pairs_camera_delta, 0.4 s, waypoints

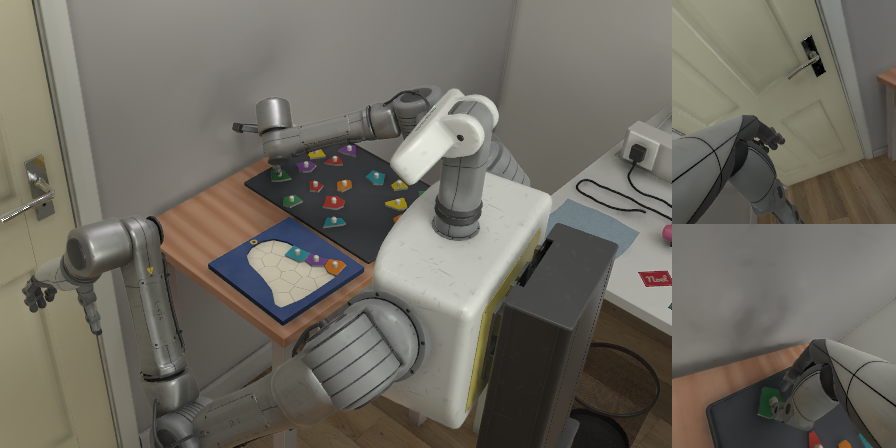R -138 -146 2230, -3 77 63, 19 -62 76, 9, tips 16 33 134, 16 69 135, 6 47 80, -11 44 71. L -451 149 1564, -3 78 63, 86 34 -38, 104, tips 9 10 133, 25 -112 135, 6 -113 135, -11 -113 131. Base. Camera 1341, 3 -77 -63

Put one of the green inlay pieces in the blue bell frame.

R: position x=+0 y=+12 z=+11 grip=+1 thumb thumb_x=+0 thumb_y=+0 thumb_z=+0 index index_x=+0 index_y=+0 index_z=+0 middle middle_x=+0 middle_y=+0 middle_z=+0 ring ring_x=+0 ring_y=+0 ring_z=+0 | L: position x=+0 y=+0 z=+0 rotation rx=+0.1 ry=+0.0 rz=+0.0 | base forward=+0 left=+0 turn_left=+0.0
